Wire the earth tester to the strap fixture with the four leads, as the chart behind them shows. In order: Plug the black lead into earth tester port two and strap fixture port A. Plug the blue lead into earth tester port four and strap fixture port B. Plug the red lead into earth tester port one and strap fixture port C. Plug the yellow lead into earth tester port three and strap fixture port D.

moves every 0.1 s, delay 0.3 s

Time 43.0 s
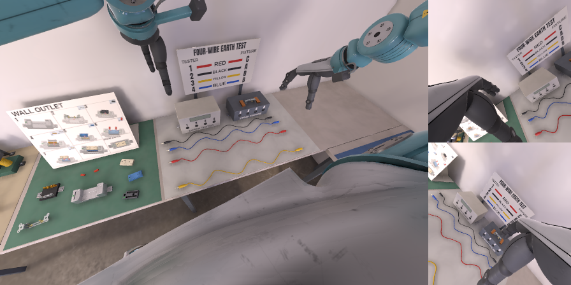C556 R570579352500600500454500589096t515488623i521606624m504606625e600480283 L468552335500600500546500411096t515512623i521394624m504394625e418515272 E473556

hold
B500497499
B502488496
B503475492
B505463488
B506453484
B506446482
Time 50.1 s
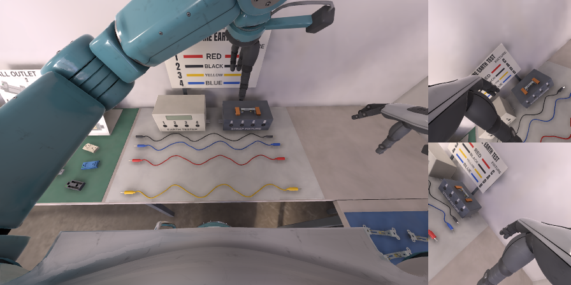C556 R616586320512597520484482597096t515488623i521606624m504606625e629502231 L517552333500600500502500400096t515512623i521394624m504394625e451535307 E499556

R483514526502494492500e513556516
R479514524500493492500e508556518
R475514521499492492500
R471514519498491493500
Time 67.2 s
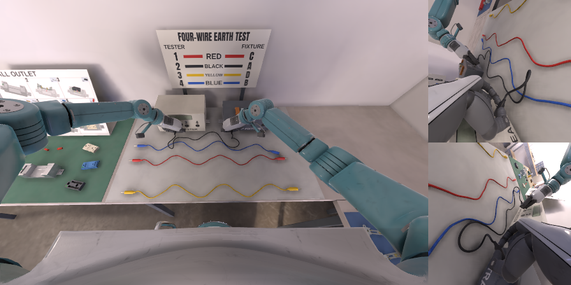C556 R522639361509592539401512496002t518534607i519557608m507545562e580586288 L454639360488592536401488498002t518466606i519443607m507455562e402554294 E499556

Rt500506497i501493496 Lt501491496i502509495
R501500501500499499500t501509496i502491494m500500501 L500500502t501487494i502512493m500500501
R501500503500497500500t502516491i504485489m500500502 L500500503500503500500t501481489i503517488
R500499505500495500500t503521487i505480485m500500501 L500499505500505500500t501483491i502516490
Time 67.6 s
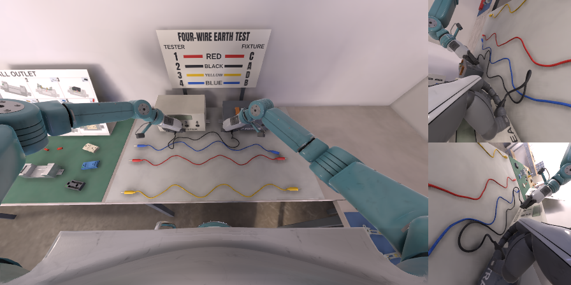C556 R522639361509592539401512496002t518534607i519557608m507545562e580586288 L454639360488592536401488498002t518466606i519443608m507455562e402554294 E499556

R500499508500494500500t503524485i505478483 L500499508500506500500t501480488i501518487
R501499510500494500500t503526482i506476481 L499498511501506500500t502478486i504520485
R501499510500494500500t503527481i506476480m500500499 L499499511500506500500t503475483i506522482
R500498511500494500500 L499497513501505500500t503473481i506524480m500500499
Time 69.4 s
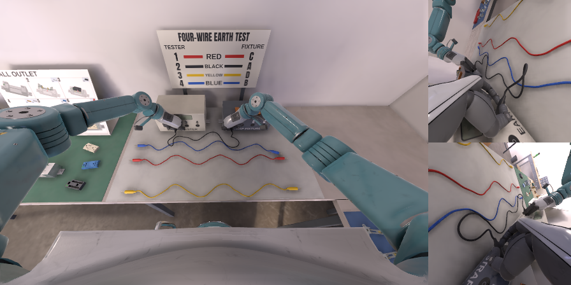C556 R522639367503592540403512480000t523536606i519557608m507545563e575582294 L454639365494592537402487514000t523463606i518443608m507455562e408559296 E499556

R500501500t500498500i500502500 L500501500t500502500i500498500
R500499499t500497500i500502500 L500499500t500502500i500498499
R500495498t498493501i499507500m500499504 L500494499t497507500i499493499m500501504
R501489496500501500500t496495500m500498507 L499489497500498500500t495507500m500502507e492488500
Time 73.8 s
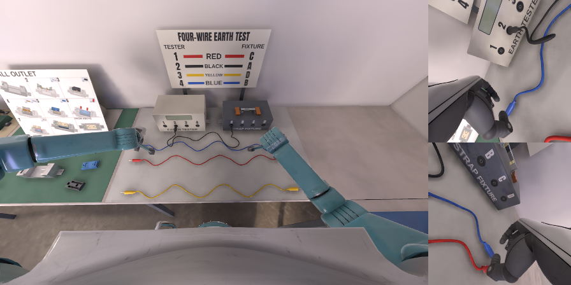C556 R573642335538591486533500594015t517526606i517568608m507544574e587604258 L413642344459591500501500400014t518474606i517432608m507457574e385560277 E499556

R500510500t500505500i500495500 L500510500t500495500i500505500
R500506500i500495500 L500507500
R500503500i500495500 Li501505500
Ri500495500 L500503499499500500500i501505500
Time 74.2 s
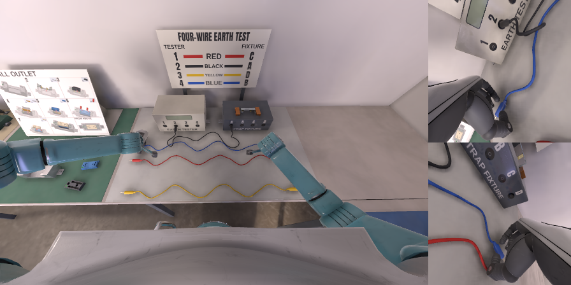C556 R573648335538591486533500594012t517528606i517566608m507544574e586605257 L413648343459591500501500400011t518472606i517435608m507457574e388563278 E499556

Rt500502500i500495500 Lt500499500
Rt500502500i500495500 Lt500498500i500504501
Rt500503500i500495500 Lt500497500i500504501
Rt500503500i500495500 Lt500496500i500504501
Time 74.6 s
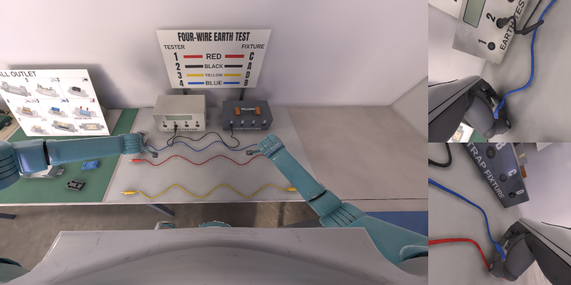C556 R573648335538592487534499594006t517531606i518561608m507544574e586605257 L413648344459591500501500400005t518469606i518440607m507457574e388563278 E499556

Rt501500500i500500501 Lt500501500i500500501
Rt501503498i501496498m500500499 L499502498t501497498i501503498m500500499
R500499499t501507496i501493496m500500497 L499500498t501494497i501506497m500500497
R500496499t501510495i502490495 L499496499t501491496i501508496
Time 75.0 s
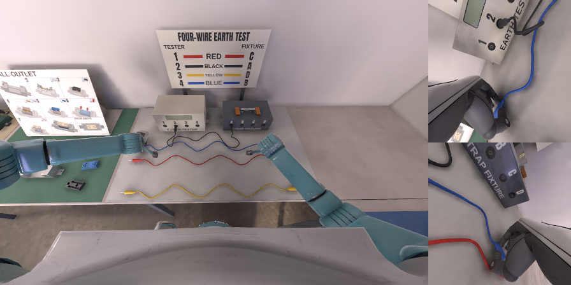C556 R573648335538592487534499594003t517533607i518558608m507544574e586605257 L413648344459591500501500400003t517467606i518442608m507457574e388563278 E499556

R500492500t501508496i502492496m500500497 L500492500m500500497
R500491500t500505498i501495498m500500497e504498504 L500490500t500494497i501506497m500500497
R500493500t500503498i500496498m500500497 Lt500497499i501504499m500500497
Rt500503499m500500497 L500498500m500500497
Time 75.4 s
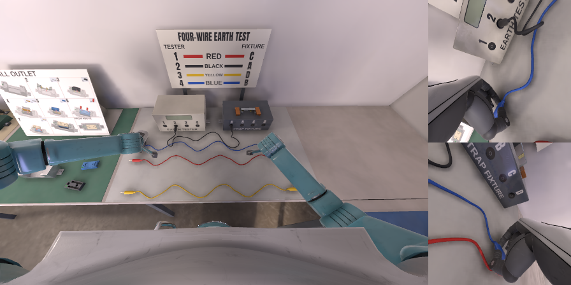C556 R573647335538592487533500594001t518534606i519557607m507544571e586605257 L413647344459591499501500400001t518466606i518443607m507456571e387562277 E499556

Rm500500497 Li501504498m500500497
Rm500500497 Lm500500497
R500499500500499499500 L500498500
R500493500500496499500m500500497 L501492500500504500500m500500497e497491500
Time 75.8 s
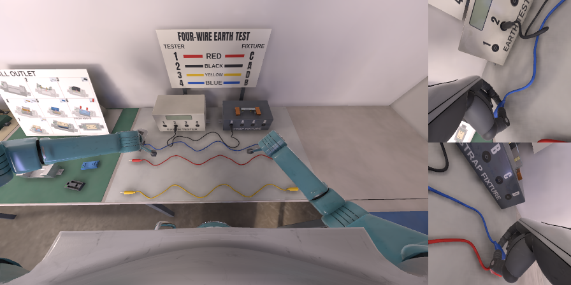C556 R573645335538591487533500594001t518534606i518557608m507544567e587604257 L413645343459591499501500400001t518466606i519443608m507456567e386562277 E499556

R499485500499491500500 L501485501499509500500
R498481501499486500500 L504478501498513500500
R498480501498483500500m500501499 L508474501498514500500m500499499
R496479502498481500500 L514473502499515500500
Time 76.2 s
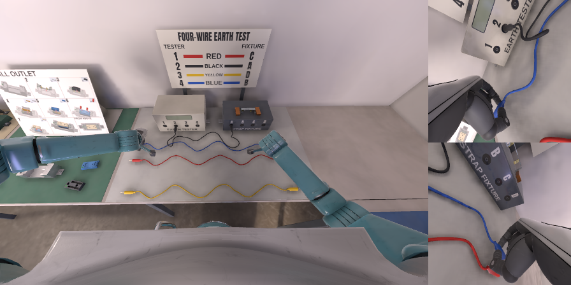C556 R573642335540591489527500596001t518534606i518557608m507544564e589603257 L413642344459591501495499400001t518466606i519443608m507456563e385559277 E499556

R494479504498480500500 L519476502499516500500
R491481505498481500500 L523481502498516500500
R488483506499481500500 L525485503498515500500
R486486507499481500500 L528489504498515500500
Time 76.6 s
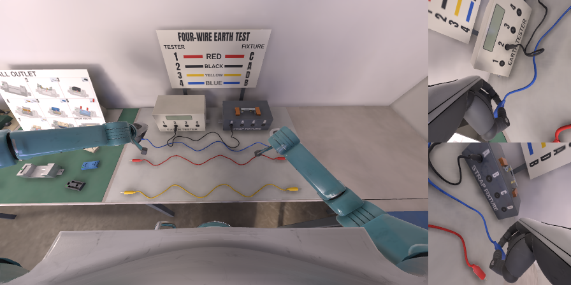C556 R571633336542591498500503600002t518534606i518557608m507545563e597600257 L419631345460591509473497404002t518466606i519443608m507455562e381553275 E499556

R484488507498481500500 L530491504498516500500e508493512
R483490508498481500500 L530493504498516500500e509493513
R482493509498481500500 L530495504499515500500e510495513
R481495509498481500500 L530497504499515500500
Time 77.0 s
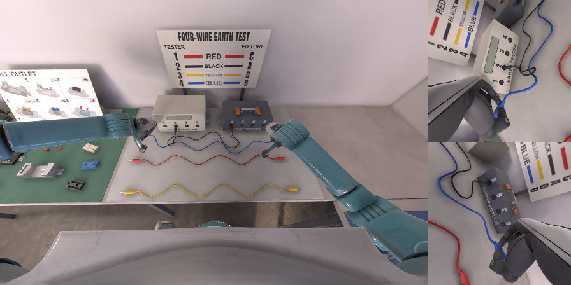C556 R565627340542591507473505596002t518534606i518557608m507545563e600596261 L431626346463592515452494413002t518466606i519443608m507455562e383550278 E499556

R481496510499481500500 L531498504498516500500
R481498510499481500500 L530498504498516500500
R481500510498481501500 L530499504499515500500
R481501510498481501500 L530501504499515500500
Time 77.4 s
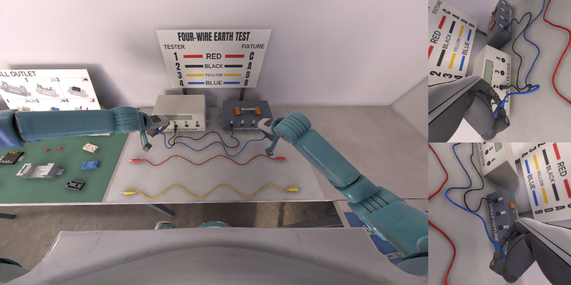C556 R557624344539591517447507584002t518534606i518557608m507545562e601593265 L444624348466592521433492426002t518466606i519443608m507455562e388548284 E499556

R481501510498480500500 L531501504498516500500
R481503510499480500500 L531502504498516500500e520493517
R481504510499481500500 L530503504498515500500
R482507509498481500500 L529505505499515500500
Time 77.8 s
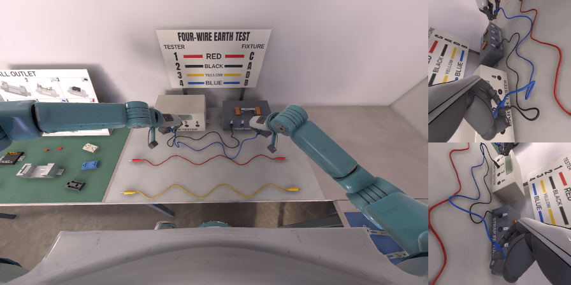C556 R549624348533591524425510566002t518534606i518557608m507545562e600591271 L457624350472592526418491444002t518466606i519443608m507455562e395547290 E499556

R483509510498481500500 L529507505499516500500
R486512510498481500500t500504498i501495498 L528510506498516500500
R488514509499481500500 L526513506498516500500
R491517508499481500500t500505497i501494497 L522519507498516500500
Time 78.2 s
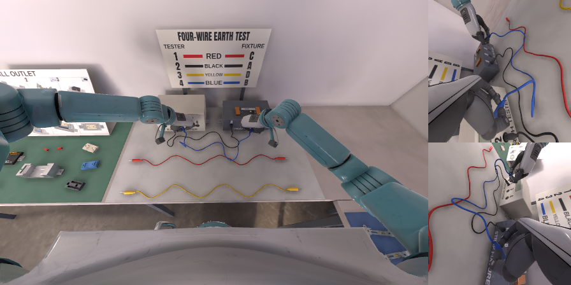C556 R541627353525592530410511542002t518534606i518557608m507545562e597588276 L470626352478593530407489464002t518466606i519443608m507455562e404545297 E499556

R493519507498481500500t500506497i501493496 L517523507499515500500i501505497
R496517506498483500500t500505498i501494497 L509521506499514500500t501495498
R498515504499486500500t500504498i501495497 L504516504499513500500t501494497i501506496
R499510502500491500500t500503498 L502510502499510500500t501493497i501507496
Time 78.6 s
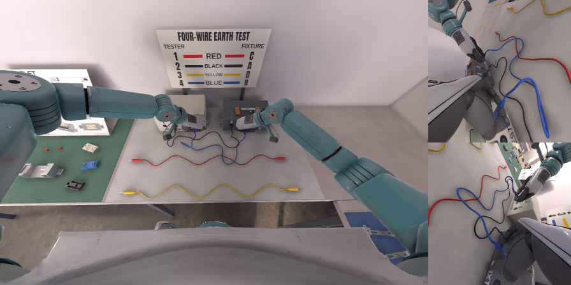C556 R536634356516593534402512515002t517534606i518557608m507545562e593586281 L480634356484593532402488486002t518466606i519443608m507455562e415547302 E499556

R500506501500495500500 L500506500500506500500t501492496i501508495
L500502500t500493497i501507496
L499501500t500496499i501504498
Lt500497499
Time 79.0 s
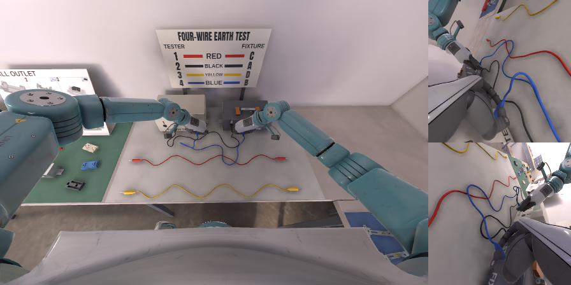C556 R536639358511593535401512500002t517534606i518557608m507545562e591586283 L481638357489594533401488501002t518466606i519443607m507455562e418555301 E499556

hold
hold
R501500503 L500499502
R500500505 L500498504
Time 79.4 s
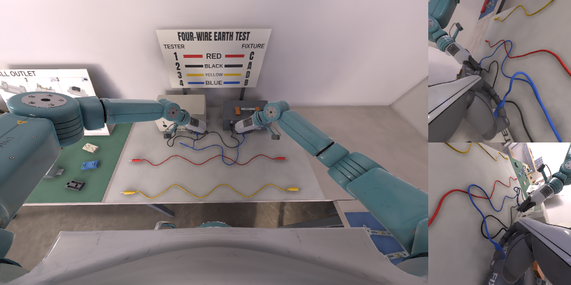C556 R535639358511593535401512500002t517534606i518557608m507545562e591586283 L481639357489594533401488501002t518466606i519443607m507455562e417555301 E499556

R500500505 L500499504
R500500504 L500500503
R500500504 L500500503
R500499504 L500500504
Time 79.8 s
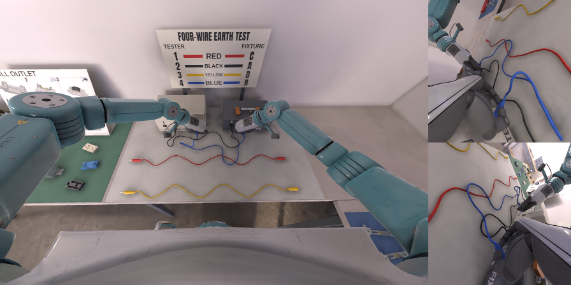C556 R536639359511593535401512500002t517534606i518557608m507545562e590585284 L481638358489594533401488501002t518466606i519443607m507455562e418556301 E499556

R500499504500499500500 L500500505
R501500504499499500500 L499500505501501500500t500495498i500505497
L499500504t500494498i501506497
Lt500493497i501507496
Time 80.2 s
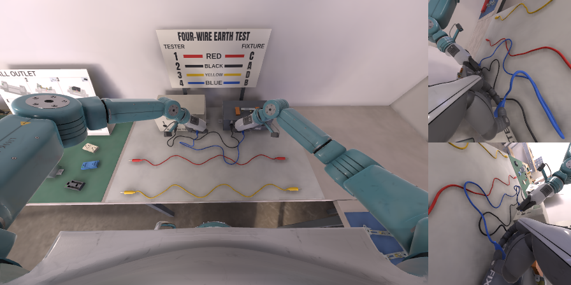C556 R536639361511593535401512499002t517534606i518557608m507545562e589585286 L481638359489594533401488501002t518466606i519443607m507455562e419556301 E499556

Lt500492497i501508496
Lt500492496i501509495
Lt500491496
hold
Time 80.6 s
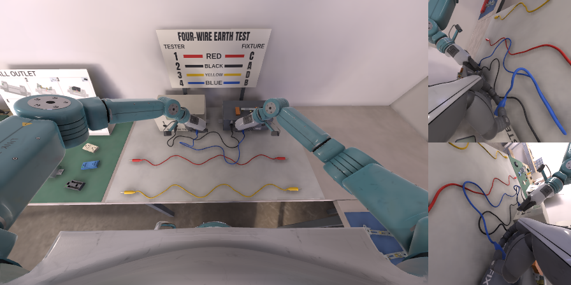C556 R536639361511593534401512499002t517534606i518557608m507545562e588584286 L481638360489594533401488502002t518466606i518443608m507455562e419557301 E499556

L500500501
L501499497
L501498492
Rt500504498i501494497 Lt500495498i501507496e497492501
Rt500505498 L500500497t500497499i501504497
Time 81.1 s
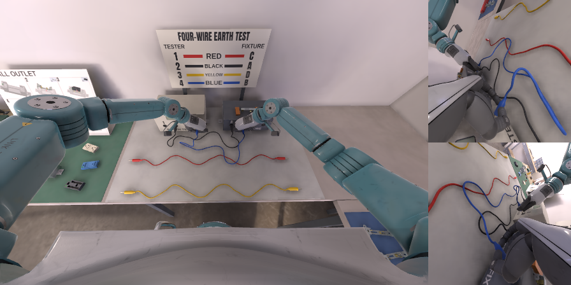C556 R536639361511593535401512499002t517534606i518557608m507545562e588584286 L481638360489594534401488502002t518466606i518443608m507455562e418556301 E499556

Rt500503499i501495498
hold
Rt500504498i501494497
Rt500503498i501495497
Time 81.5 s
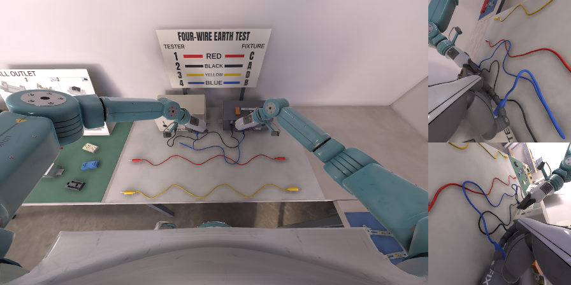C556 R536639361511593534401512499002t517534606i518557608m507545562e588584286 L481638357489594534401488502002t518466606i518443608m507455562e418554301 E499556

hold
Rt500504498i501494497
Rt500503498i501495497
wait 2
L499501503
L498501505
L499501504
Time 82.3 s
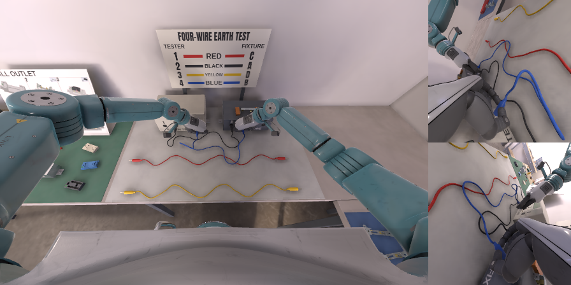C556 R536639361511593535401512499002t517534606i519557608m507545562e588584286 L481638357489594534401488502002t518466606i518442607m507455562e418554301 E499556

L500501504
L500500504
L500500504
L500500504
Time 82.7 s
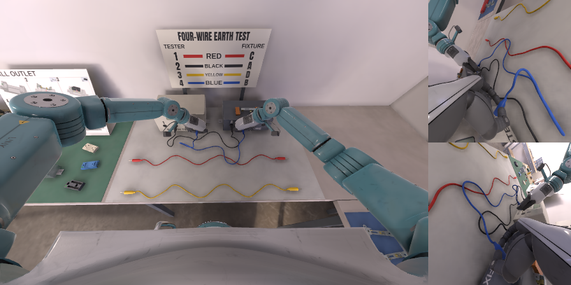C556 R536639361511593535401512499002t517534606i519557608m507545562e588584286 L480638359489594533401488502002t518466606i518442607m507455562e419556301 E499556

L500500504500499500500
hold
hold
Lt499496498i501506497
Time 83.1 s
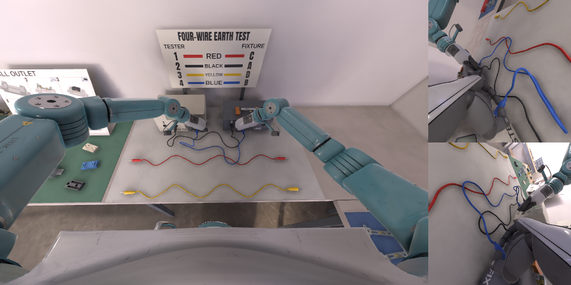C556 R536639361511593535401512499002t517534606i519557608m507545562e588584286 L480638361489594533401488501002t518466606i519442607m507455562e420556301 E499556

Lt499495498i501507497
Lt500494497i502507496
Lt500493497i502508496
R500500501t500504498i501494497m500500501 L499500502500501500500t500489495i502511493m500500501
R500500503500497500500t501509496i502490494 L499500504500503500500t501481489i503518487
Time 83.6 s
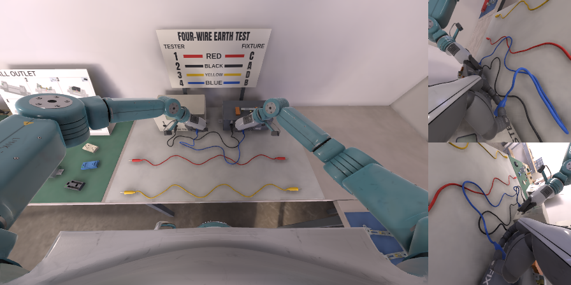C556 R536639361511593535401512499002t517534606i519557608m507545562e588584286 L480638361489594533401488501002t518466606i518443607m507455562e420556301 E499556

R500499505500495500500t501512494i503487492 L500499506500504500500t503474482i505524480
R499499508500494500500t501515492i503485490 L499499509500505500500
R500499510500494500500t502518490i504483488 L499498512501506500500t503473481i506525480
R500499511500494500500t502521488i504481486 L499499511500506500500
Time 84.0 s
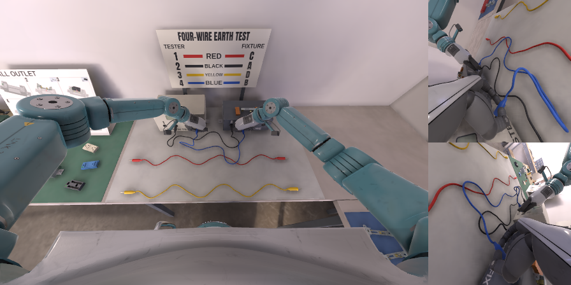C556 R536639362510593535401512496001t517534606i519557608m507545563e587584287 L480638361490594533401488504001t518466606i519443607m507455563e420558301 E499556

R500497512501494500500t502523485i505479484m500500499 L499498513501506500500m500500499
R499498513501495500500t502525483i505477481 L498498514501504500500
R499498512t502525482i506476480 L498498515501502500500
R500498510t501525482 L498498514
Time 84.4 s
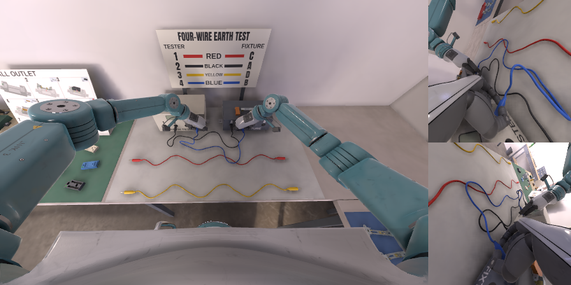C556 R536639365507594535402512487001t519535606i519557608m507545563e584582291 L480638364493594534402488513000t521464606i519443608m507455563e424561302 E499556

R500497510t501525482i505476481
hold
hold
R500498510501500501500
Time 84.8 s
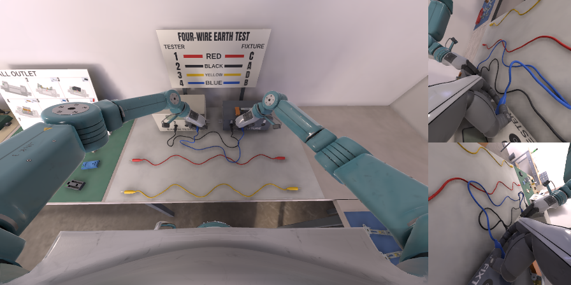C556 R536639366506594535402512484000t520536605i519557607m507545562e582581293 L481638366494594534402488517000t524463606i519443608m507455562e427562302 E499556

L498498511
hold
hold
R500499506t500519488i504480487 L499499507t499481487i505520486
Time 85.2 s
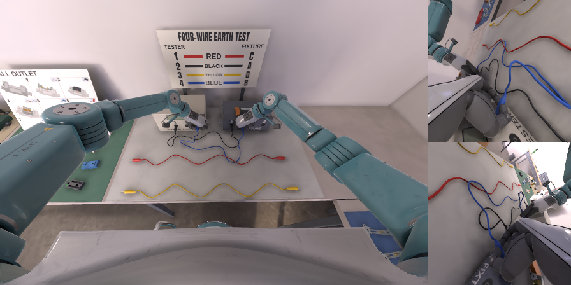C556 R536639367505594535402512483000t521536605i519557607m507545562e582581293 L481638366494594534402488517000t524463606i519443608m507455562e427562302 E499556

R500500502t500507496i501492496 L499499503t499493496i501508496
R500500500t500499500i501500500 L499500501t500501500i500500501
R501501500t500499500i500501500 L500500500t500501500i500499500
Rt500499500i500502500 Lt500502500i500498500
R501500500t500498500i500502499 L499500500t500502499i500498499
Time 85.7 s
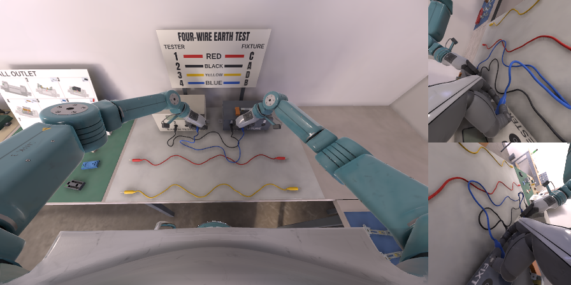C556 R535639366505593536402512483000t521535605i519557608m507545562e583581291 L481638366494594535402488516000t524463606i518442608m507455562e425561301 E499556

R500495498t499494501i499506499m500500502 L499495499t499506501i499495499m500500502
R501489496500502500500t498492501i499507500m500499506 L498488497500498500500t496507501i499493499m500501506
R503483494501506500500t497496500i499505500 L495482492500494500500t495505501i499495500m500500507e480480500
R506480491501510500500t497499500i499501500m500500506 L489478489501490500500i500498500m499500506e472472498
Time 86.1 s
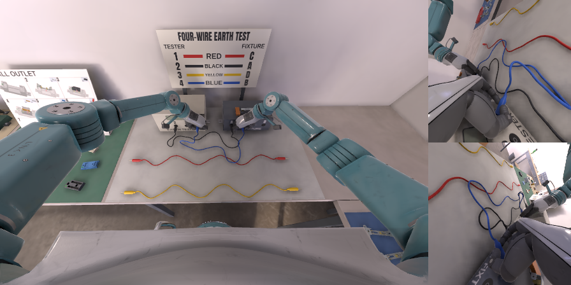C556 R536638365505593536402512484004t521533605i519561608m507545563e584581290 L480638365494594535402488516004t524466605i518440608m507455562e424561301 E499556

R509481488501515501500m500500506 L482480486501485499500t497500500m499500506e469468496
R512484486501518501500t499498500i500502500 L477484483502482499500t498502500i500498500e470465494
R515488484502519501500i500502500m499500503 L474489482502481499500
R516491484502520501500 L473492481501481499500t499502500e472478488
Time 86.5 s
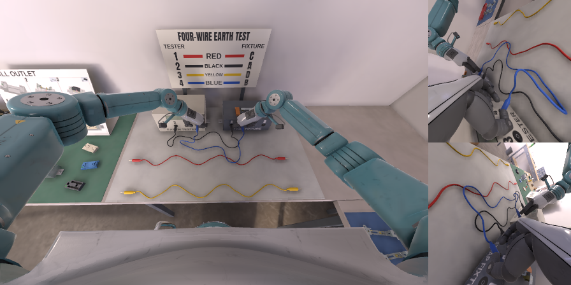C556 R538631362509593536401512495012t518528606i518566607m507544570e592582286 L477630362490593535401488505012t519472607i517434607m506456570e413550300 E499556

R518494484501520501500m500500501 L472495481500480499500m500500501e469497483
R518496484501519500500 L471497482501479499500
R518497483501519500500 L470498484502479499500
R519498483501520501500 L470498484502480500500
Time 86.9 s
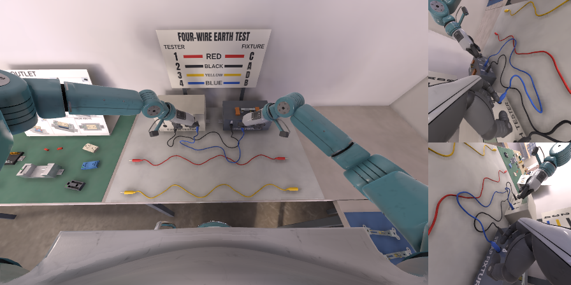C556 R544626355518592535403510523015t518526606i518568607m506544574e601584277 L465626354482592534403489478014t517474606i517432607m506456574e401541295 E499556

R520500484502520501500 L471499485502480500500
R519501484502520500500 L471500485502480500500
R519502483501520500500 L470501484502481499500
R519502484501519501500 L470502484502481499500
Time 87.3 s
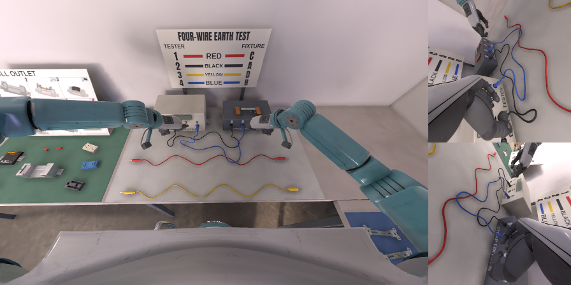C556 R553625348527592530414509550015t518526606i517568607m506544574e608586268 L453624346473592529414491450015t517474606i517432607m506456574e389546285 E499556

R519503484502519501500 L470503484501480500500
R519504484502520500500 L471504484501480500500
R519505484501520500500 L471504484502480500500e489502483
R518506484501519500500 L471506483502481500500
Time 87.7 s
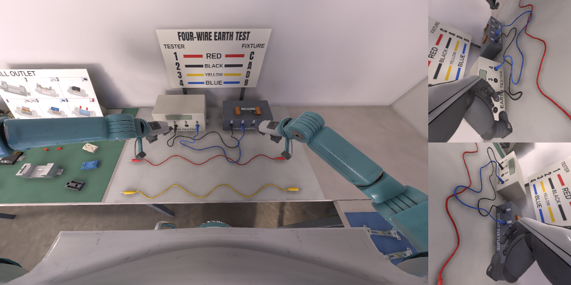C556 R561626341533591523431506572015t518526606i517568607m506544574e611588259 L440625339467591523432494427015t517474606i517432607m506456574e381550275 E499556

R518508485502519500500 L471508483502481500500
R517511485502520500500 L471510484501480500500
R516513487501520500500e496508487 L473512486501480500500
R514516488501519500500e494509489 L475516487502481500500
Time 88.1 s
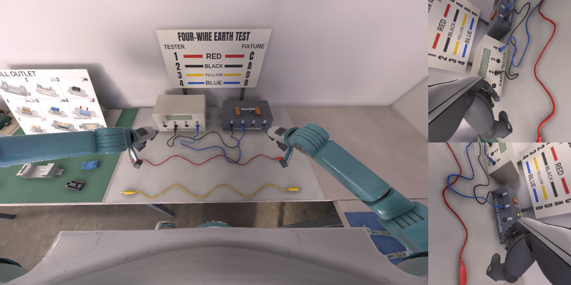C556 R570628334538591515455504589015t518526606i517568607m506544574e611591252 L427627332462591515456496410015t517474606i517432607m506456574e377552268 E499556

R510520491502519500500e488513491 L481522489502481500500
R506522494502519501500 L487524492502481500500
R503518497501514500500 L494519497501486500500
R501511499500509500500 L498512499501491500500
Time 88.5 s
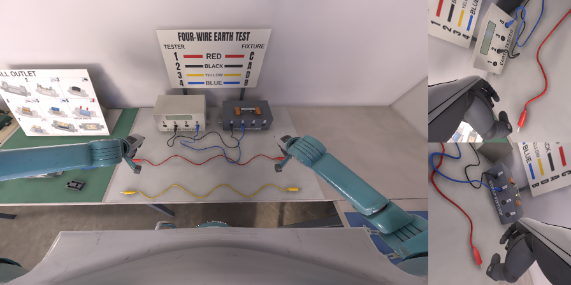C556 R576634328541591506482502598015t518526606i517568607m506544574e608595246 L416633325459591505483498401015t517474606i517432607m506456574e376555265 E499556

R500505500
L500502500500499500500
hold
hold
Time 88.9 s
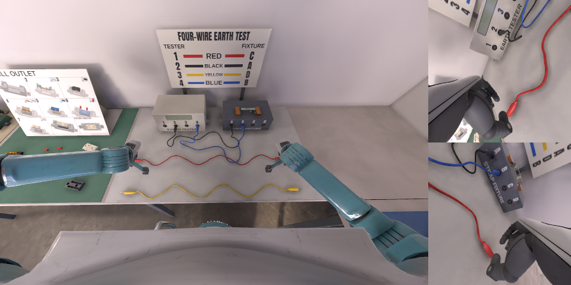C556 R577640327540591499501500600015t518526606i517568607m506544574e604599246 L413640324459591500502500400015t517474606i517432607m506456574e378559267 E499556

hold
R500508500 L501508500
R500515500501500500500 L501516500499501500500
R500517500 L500517500e505505505
